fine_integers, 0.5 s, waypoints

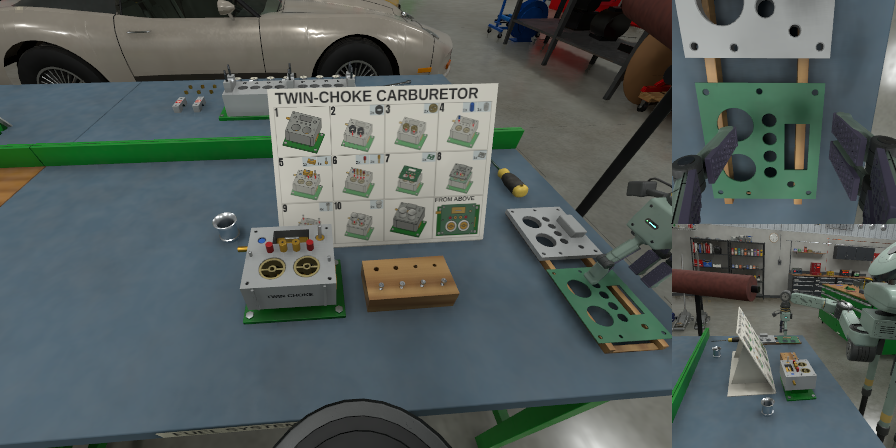R 620 -386 913, -1 0 -100, 28 -96 0, 81. Base. Head 13 45. Camera 236 18 1317, 69 15 -70, 22 -98 0
62022,-38649,91345,-31067,-4468,100,8079,0,0,0,2198,7813

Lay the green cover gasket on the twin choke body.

62078,-38832,88638,-31110,-4516,77,8079,10,-12,-1,2193,7812
